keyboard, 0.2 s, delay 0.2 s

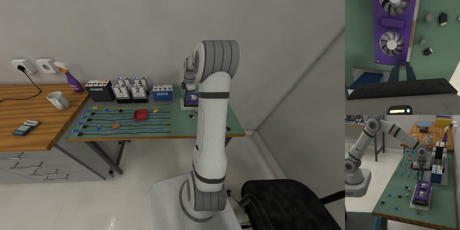R 103 494 644, 0 100 0, 24 0 -97, 17. Camera 590, 0 72 69, 100 0 0

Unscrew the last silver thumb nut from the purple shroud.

> r1 q22 x17
